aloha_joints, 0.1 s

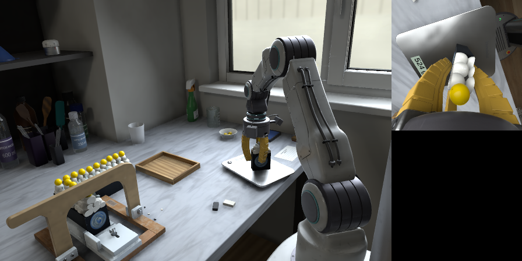R joints 40 33 94 53 -114, 397 -286 59, 0 0 -100, -96 28 0, 30. Torso joints 475. Camera -74 561 541, 62 -70 -36, -77 -64 -6
[0.704, 0.576, 1.648, 0.923, -1.990, 0.30, 0.475]

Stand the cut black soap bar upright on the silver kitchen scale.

[0.704, 0.578, 1.649, 0.919, -1.990, 0.50, 0.475]
